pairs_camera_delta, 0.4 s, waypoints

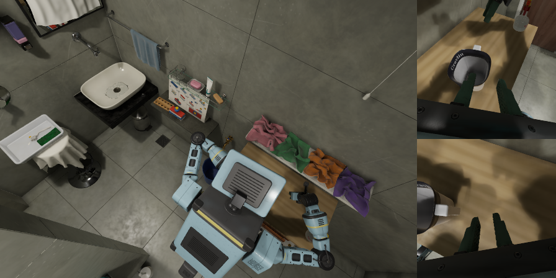R 571 369 1430, -7 8 99, 100 7 6, 24. L 297 294 1384, 70 46 55, -29 88 -37, 38. Base. Camera 1549, 9 -50 -86

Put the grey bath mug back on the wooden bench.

done
